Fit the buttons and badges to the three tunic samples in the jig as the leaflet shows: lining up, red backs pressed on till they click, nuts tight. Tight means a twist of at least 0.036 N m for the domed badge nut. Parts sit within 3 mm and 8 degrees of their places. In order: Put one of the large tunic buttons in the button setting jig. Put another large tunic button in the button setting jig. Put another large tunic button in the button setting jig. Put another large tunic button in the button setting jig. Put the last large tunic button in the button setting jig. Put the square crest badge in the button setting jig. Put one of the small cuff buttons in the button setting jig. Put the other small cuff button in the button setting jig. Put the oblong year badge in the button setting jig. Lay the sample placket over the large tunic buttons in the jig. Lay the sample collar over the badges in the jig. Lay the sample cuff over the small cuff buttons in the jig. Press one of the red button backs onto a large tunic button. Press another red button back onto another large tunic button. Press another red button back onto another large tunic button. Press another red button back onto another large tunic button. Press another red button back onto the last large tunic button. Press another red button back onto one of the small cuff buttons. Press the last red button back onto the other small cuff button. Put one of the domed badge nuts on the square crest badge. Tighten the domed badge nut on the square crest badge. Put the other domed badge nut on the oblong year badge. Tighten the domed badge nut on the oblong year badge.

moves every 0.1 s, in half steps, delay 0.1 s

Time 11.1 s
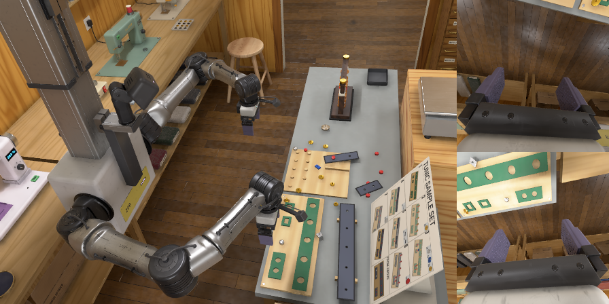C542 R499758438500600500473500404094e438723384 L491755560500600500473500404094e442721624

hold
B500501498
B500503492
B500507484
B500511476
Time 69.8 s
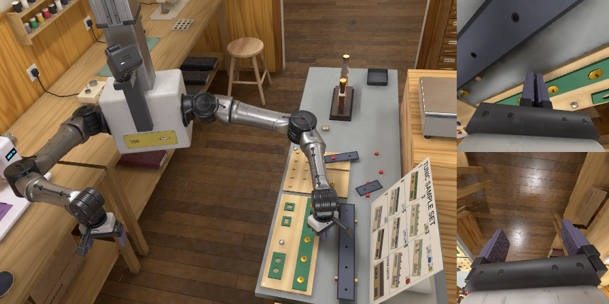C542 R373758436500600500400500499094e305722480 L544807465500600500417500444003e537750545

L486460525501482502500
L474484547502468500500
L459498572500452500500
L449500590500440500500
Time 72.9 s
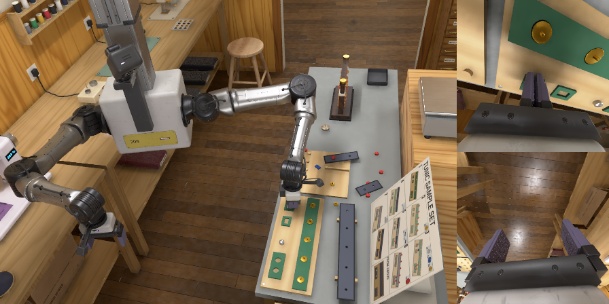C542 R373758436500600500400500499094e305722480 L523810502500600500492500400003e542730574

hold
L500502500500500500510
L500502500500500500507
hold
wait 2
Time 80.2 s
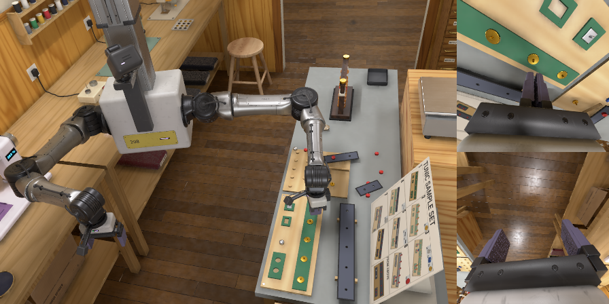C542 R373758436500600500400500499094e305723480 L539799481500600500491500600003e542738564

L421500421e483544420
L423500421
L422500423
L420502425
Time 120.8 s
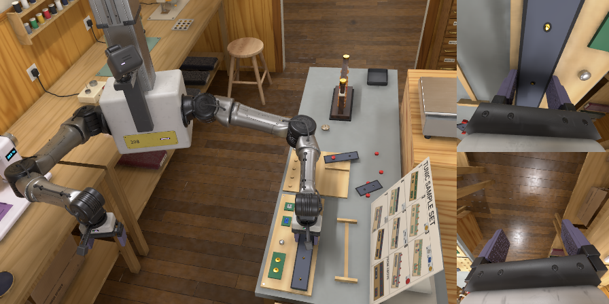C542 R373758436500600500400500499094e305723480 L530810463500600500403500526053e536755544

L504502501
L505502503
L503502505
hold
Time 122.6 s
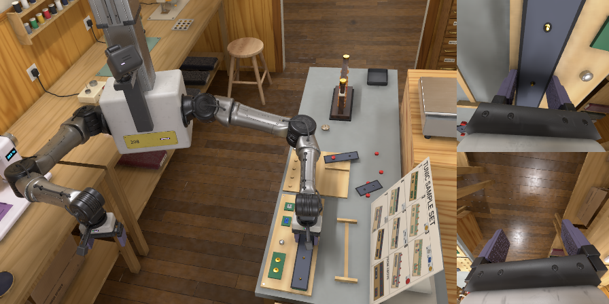C542 R373758436500600500400500499094e305723480 L530811463500600500403500526053e536755544

L502484500
L502488500
L500492500
hold
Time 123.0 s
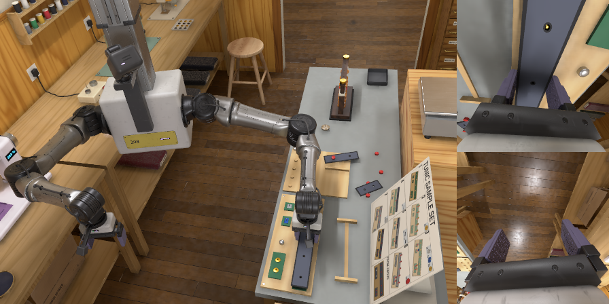C542 R373758436500600500400500499094e305723480 L531808463500600500403500526053e536754545

hold
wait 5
L500502500
L500508500
L500512500
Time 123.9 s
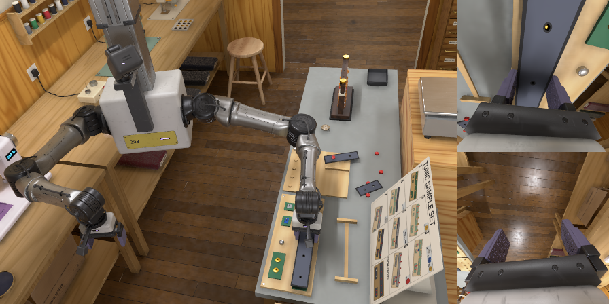C542 R373758436500600500400500499094e305723480 L531807463500600500403500526053e536754545

L500514500
L500514500
L500512500
L500508498
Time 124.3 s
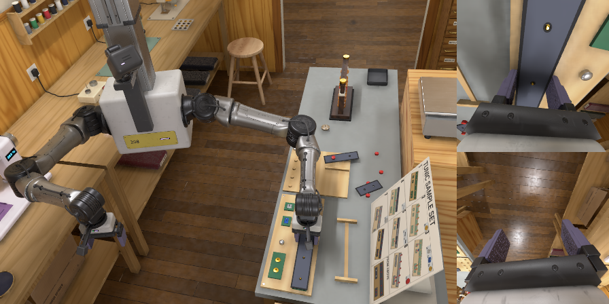C542 R373758436500600500400500499094e305723480 L531811463500600500403500526053e536755544

L502504500
hold
L500504502
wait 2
L501504502
L501502504
hold
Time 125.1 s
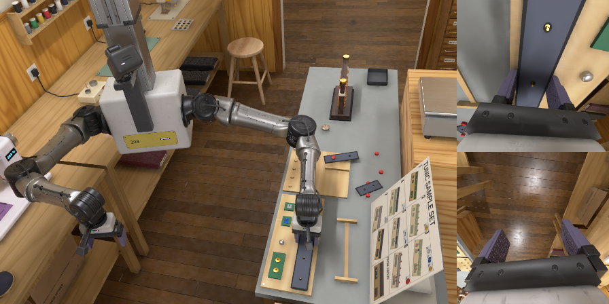C542 R373758436500600500400500499094e305723480 L531811463500600500403500526053e536755544

hold
hold
L501504502
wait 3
L500504498
L501502496
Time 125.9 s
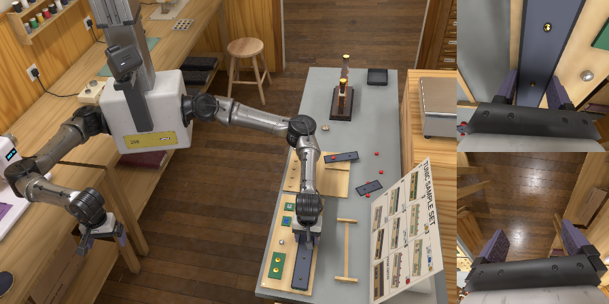C542 R373758436500600500400500499094e305723480 L531811463500600500403500526053e536755545

hold
L502502500
L501502502
L501502504
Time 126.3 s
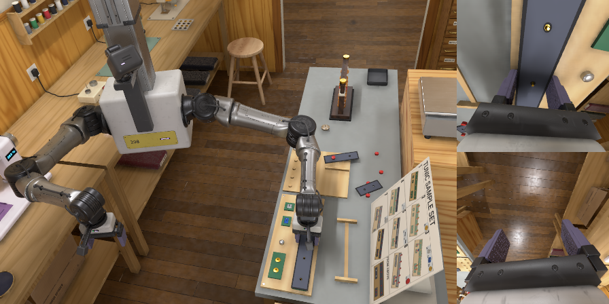C542 R373758436500600500400500499094e305723480 L531811463500600500403500526053e536755544

L499502506
hold
L496502501
L494502499
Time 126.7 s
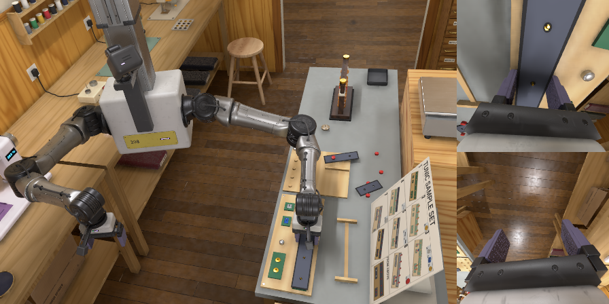C542 R373758436500600500400500499094e305723480 L531811464500600500403500526053e536755545

L495502497
L497502495
L501502496
L503502497
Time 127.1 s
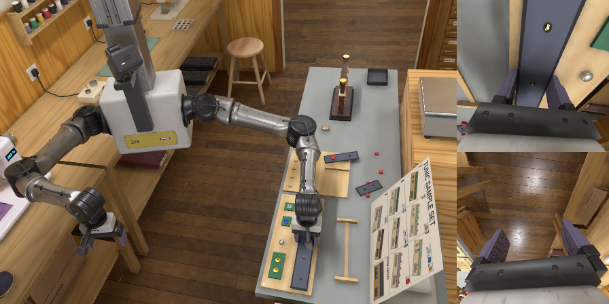C542 R373758436500600500400500499094e305723480 L530811463500600500403500526053e536755544

L502502499
L502504500
L501504502
hold
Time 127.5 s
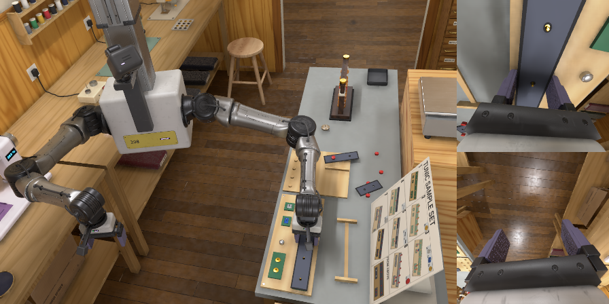C542 R373758436500600500400500499094e305723480 L531811463500600500403500526053e536755544

hold
L501500502
L501496502
L501488502
L500482500
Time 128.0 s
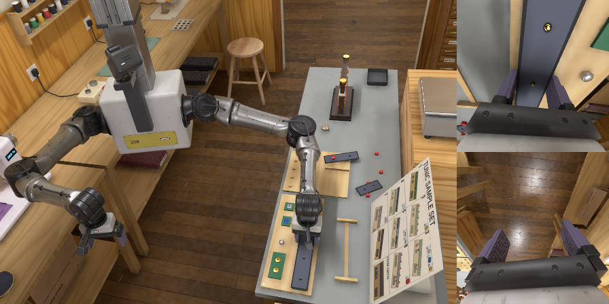C542 R373758436500600500400500499094e305723480 L531811463500600500403500526053e536755544

L500484498
L500488498
hold
L500496500
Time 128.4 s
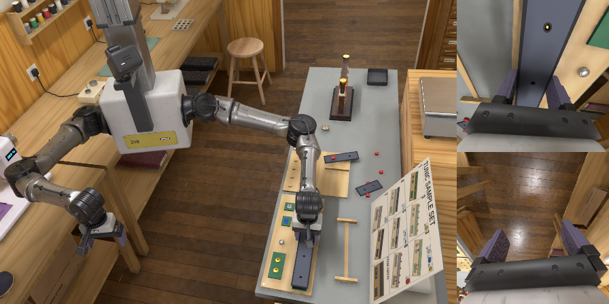C542 R373758436500600500400500499094e305723480 L531808463500600500403500526053e536754544

hold
hold
hold
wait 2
L500488500
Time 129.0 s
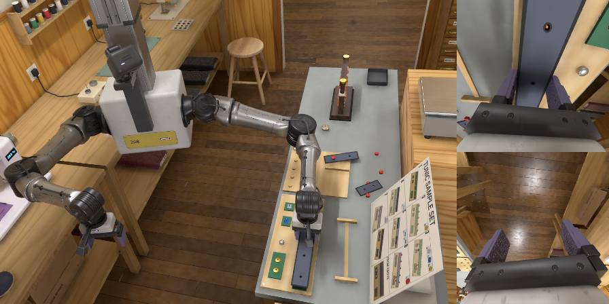C542 R373758436500600500400500499094e305723480 L531807463500600500403500526053e536754544

L502476499
L514470495
L529474491
L554484480500498500500e496492484
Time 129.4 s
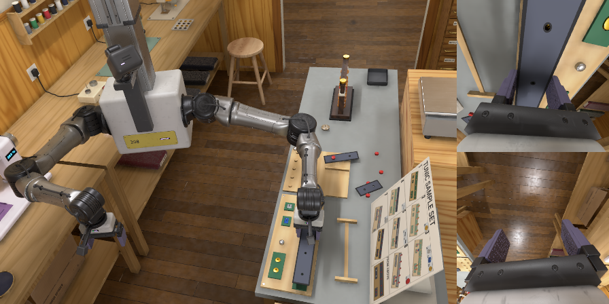C542 R373758436500600500400500499094e305723480 L533802463500600500403500526053e537753544

L578496474500496500500
L594498470498496500500
L596502468498496500500
L585508472
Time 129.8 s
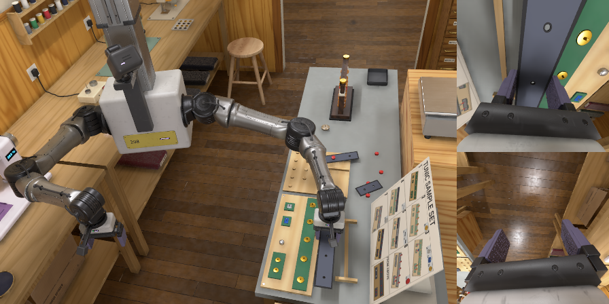C542 R373758436500600500400500499094e305723480 L550801457499600500403499523053e535753538

L567516477499498498500
L541524485
L520530495
L506532499500498498500
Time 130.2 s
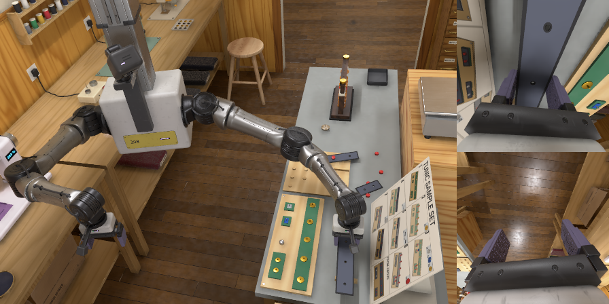C542 R373758436500600500400500499094e305723480 L562805453499600499402499522053e530755528

L502532499
L500524498
L500516500
L500510500
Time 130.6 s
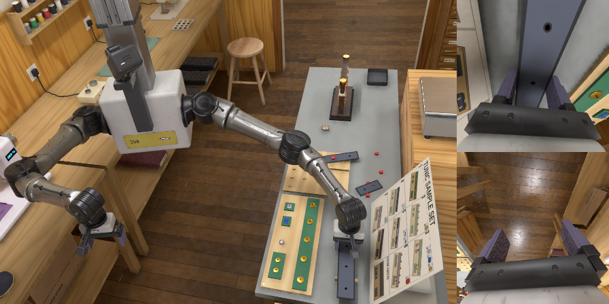C542 R373758436500600500400500499094e305723480 L563811452500600499402500521053e528757526

L500506500
hold
hold
L500502500498500500510
L500502500498500500505
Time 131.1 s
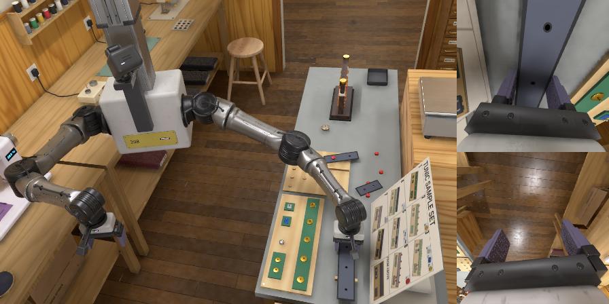C542 R373758436500600500400500499094e305723480 L563812453500600500402500521053e528758526

hold
hold
hold
hold
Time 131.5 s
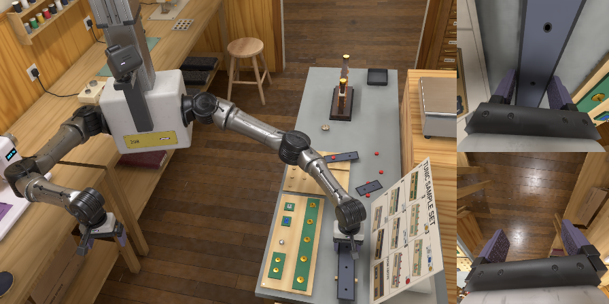C542 R373758436500600500400500499094e305723480 L563812453500600499402500521058e528758526

L500492500
L500480500
L500470500502502500500
L500468498502502500503
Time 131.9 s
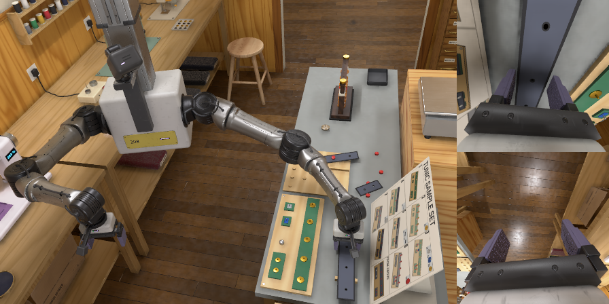C542 R373758436500600500400500499094e305723480 L563809453500600499402500521058e528757527

L500476498
L500488500
hold
hold
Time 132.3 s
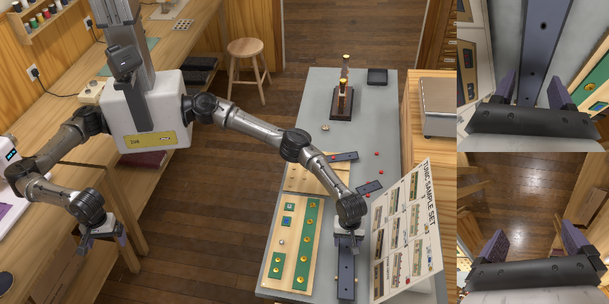C542 R373758436500600500400500499094e305723480 L563805452500600500402500522061e529755527

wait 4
L500504498
L500508498
L500516498
L502522500
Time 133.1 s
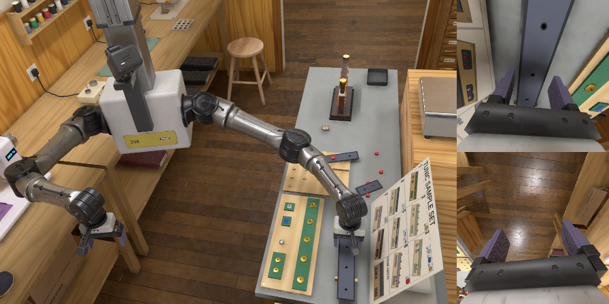C542 R373758436500600500400500499094e305723480 L563806452500600500402500522061e528756526

L500524500
L500522500500498500500
L500514500
L500506500500500500487
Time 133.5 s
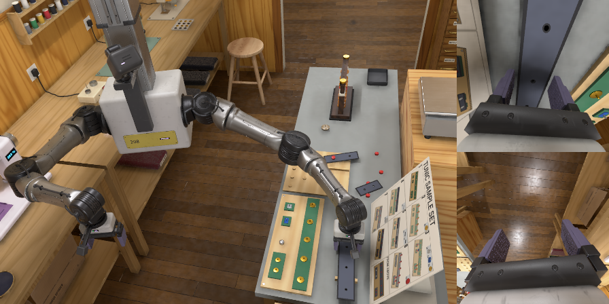C542 R373758436500600500400500499094e305723480 L563811452500600500402500521061e527758525

L500502500
hold
hold
hold
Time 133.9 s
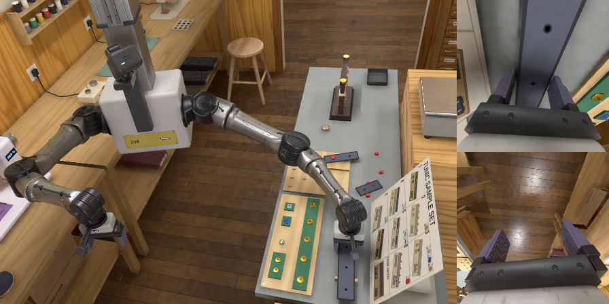C542 R373758436500600500400500499094e305723480 L563812452500600500402500521056e527758525

hold
L500498500
L500486500500500500494
L500472500
L498454501
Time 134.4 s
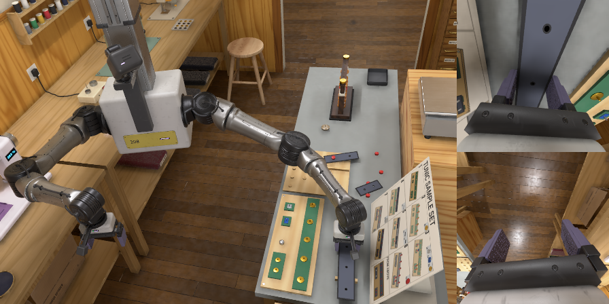C542 R373758436500600500400500499094e305723480 L563811452500600500402500521053e527758526

L489448503
L467462510500502500500
L439486520502504500500e525488549
L414498530502504500500
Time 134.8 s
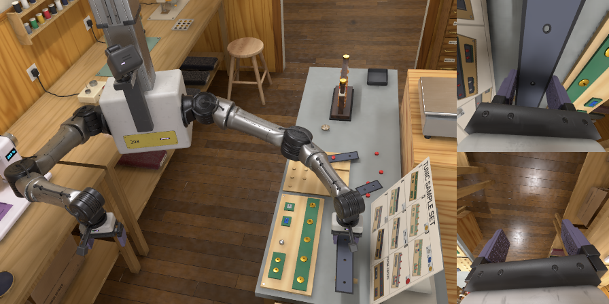C542 R373758436500600500400500499094e305723480 L560801453500600499402500522053e531755530

L399502535500504502500
L399504535500504502500
L412506530501504502500
L439510520
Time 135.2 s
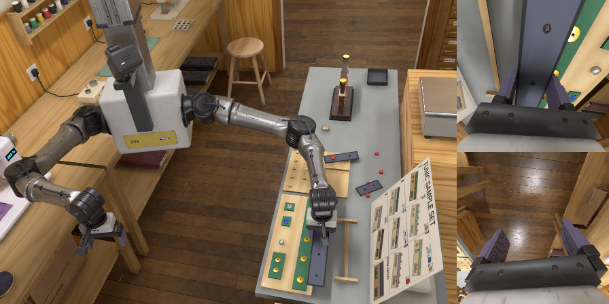C542 R373758436500600500400500499094e305723480 L540801460501600500403501525053e536752542

L469516511
L487518503
L496516501500502500500
L500514500
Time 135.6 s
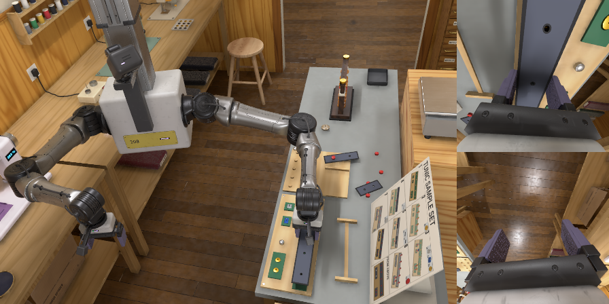C542 R373758436500600500400500499094e305723480 L531804463500600500403500526053e537753544

L500512500
hold
L500502500
hold
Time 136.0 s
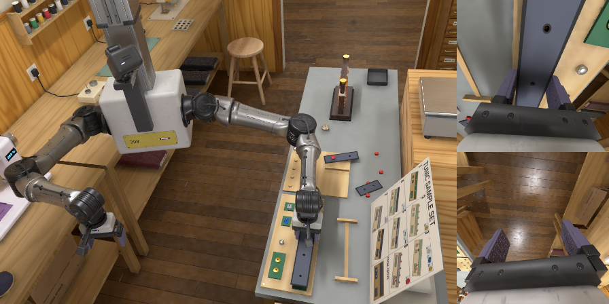C542 R373758436500600500400500499094e305723480 L531806463500600500404500527053e536753544

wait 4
L500500498
L499502498
L498508500
L500514500500498500500
